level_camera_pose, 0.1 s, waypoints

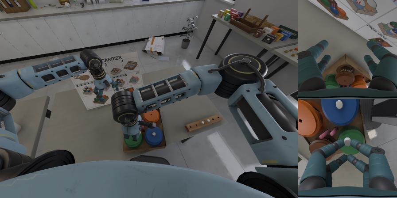R -64 465 136, 1 100 -1, -18 0 -98, 9, tips 19 -12 130, 19 13 130, -19 6 128, -19 -6 128. L -235 480 364, 0 100 0, 63 0 77, 79, tips 19 48 131, 19 -47 131, -19 -48 131, -19 48 131. Base. Head 6 56. Camera 631, 0 83 55, 100 0 0
R484616284501600499482500402009t500500500i500500500m500500500r500500500 L441620341500600500563500577079t500500500i500500500m500500500r500500500 B500500500 E500500

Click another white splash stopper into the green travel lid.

R474620282500600500482500402000t500510496i500485493m500492495r500508495 Li500499500m500499500 E499500
